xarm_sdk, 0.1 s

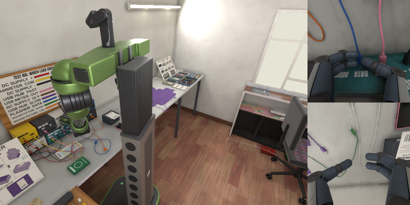R 254 -541 963, 0 0 -100, 25 97 0, 28, tips 0 -23 129, 12 22 130, -12 22 130. L 558 -83 840, 4 -10 -99, 48 87 -7, 6, tips 0 13 128, 12 -10 130, -12 -9 132. Base. Camera -449 709 1757, 28 -82 -50, -94 -33 2
right.set_servo_cartesian([254.4, -540.7, 962.7, -179.9, 0.2, 165.6])
right.set_gripper_position(188)
right.move_thumb(0.0, -22.8, 129.3)
right.move_index(11.5, 22.2, 130.4)
right.move_middle(-11.5, 22.2, 130.3)
left.set_servo_cartesian([557.6, -82.9, 840.4, -176.2, 4.8, 151.5])
left.set_gripper_position(38)
left.move_thumb(0.0, 13.3, 127.7)
left.move_index(11.5, -10.1, 130.3)
left.move_middle(-11.5, -8.7, 131.7)
base.move(0.0, 0.0, 0.0)

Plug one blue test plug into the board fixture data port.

right.set_servo_cartesian([254.8, -540.7, 962.6, -179.9, 0.1, 165.6])
right.set_gripper_position(190)
right.move_index(11.5, 22.6, 130.4)
right.move_middle(-11.5, 22.3, 130.4)
left.set_servo_cartesian([562.8, -84.0, 842.7, -174.0, 5.2, 151.7])
left.set_gripper_position(0)
left.move_thumb(0.0, 7.9, 124.9)
left.move_index(11.5, -4.5, 127.5)
left.move_middle(-11.5, -0.5, 126.6)
